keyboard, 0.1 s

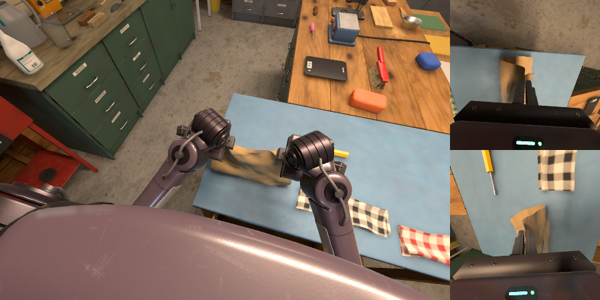R 189 502 261, 11 92 37, -25 39 -89, 3. L -10 504 318, 10 93 37, 25 -38 89, 3. Base. Camera 1517, 0 86 52, 100 0 0

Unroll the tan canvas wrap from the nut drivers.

R> a3 f1 s10 i1 z3 L> a3 f1 s10 i1 x2
